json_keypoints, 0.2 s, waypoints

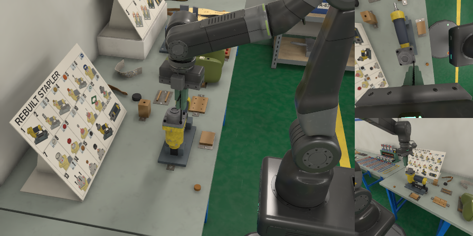R 422 -35 1028, 0 0 -100, -99 12 0, 3. Base. Camera 261 821 1673, 15 -77 -62, -98 -20 1
{"arm": {"points": [422.1, -34.2, 1147.8, 433.8, -35.9, 1027.8, 410.7, -33.1, 1027.7]}, "base": [0.0, 0.0, 0.000]}

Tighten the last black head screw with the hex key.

{"arm": {"points": [422.4, -34.3, 1147.5, 432.1, -31.1, 1027.5, 413.2, -37.9, 1027.5]}}
